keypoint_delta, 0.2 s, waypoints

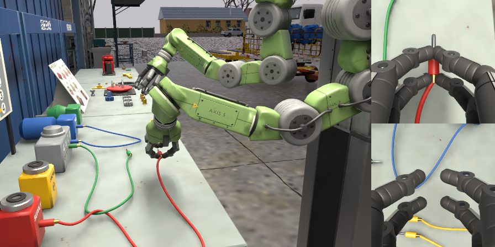R -182 228 1295, -57 77 -29, -45 0 89, 16, tips 18 -16 147, 18 16 146, -18 16 147, -18 -16 147. L -78 340 883, -15 76 63, 97 0 23, 0, tips 18 5 146, 18 -5 146, -18 -8 146, -18 10 147. Base. Camera 427, 0 28 96, 100 1 0

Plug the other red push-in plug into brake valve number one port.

R499500500499501504503501496t500500500i500500500m500500500r500500500 L496498499468499495470499487t500480488i500531480m500531480r500467481 B500500500
